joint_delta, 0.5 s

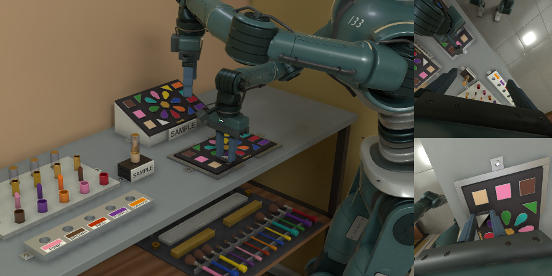R joints 40 33 -61 107 -130 98 9, 390 -127 872, 0 0 -100, 79 -62 0, 31. L joints 102 14 -92 82 -78 92 -112, 481 17 1125, 0 0 -100, 0 100 0, 110. Torso joints 478. Base. Camera 368 1507 1672, 4 -91 -42, -100 -6 3

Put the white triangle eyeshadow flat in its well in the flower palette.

R495498497491494491501497 B500500500
